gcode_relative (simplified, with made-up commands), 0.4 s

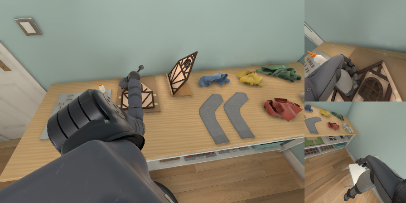R 324 -488 408, 0 0 -100, 100 0 0, 96, tips 15 -12 123, 21 106 124, 4 106 125, -13 107 122, -28 104 102. L 342 714 14, 19 14 -97, 42 -90 -5, 0, tips 18 -35 106, 19 -55 108, 7 -43 68, -10 -41 61, -22 -40 55. Base. Head 55 50. Camera 94 62 653, 37 52 -77, 82 -58 0

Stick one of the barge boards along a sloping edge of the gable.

T2 G91 G1 X0.0 Y-0.4 Z-0.5 A0.0 B0.0 C0.0 S3.6
T2 M100 (thumb) -0.4 6.2 2.0
T2 M100 (index) -0.4 -5.9 1.7
